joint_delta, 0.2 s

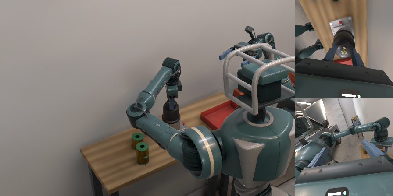R joints 53 32 -9 102 -48 88 -23, 385 -131 438, -27 96 -7, 95 25 -17, 110. L joints 85 19 -76 76 -98 101 125, 532 78 182, 0 0 -100, 93 -36 0, 46. Torso joints 437. Base. Camera -859 783 1404, 73 -31 -61, -41 -91 -3

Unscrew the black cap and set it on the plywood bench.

R504500500499501500502500 L497496509499490511770490 T498 B500500500
